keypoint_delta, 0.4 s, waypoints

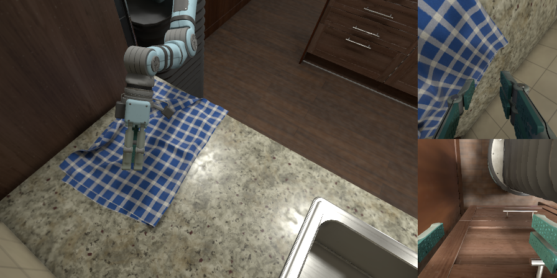R -544 790 1010, 0 100 0, 82 0 -57, 120. L -169 512 260, -14 70 -70, 28 -65 -71, 39. Camera 1527, 3 85 53, 100 -3 0

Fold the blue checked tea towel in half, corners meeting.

L527510484522512507477489493
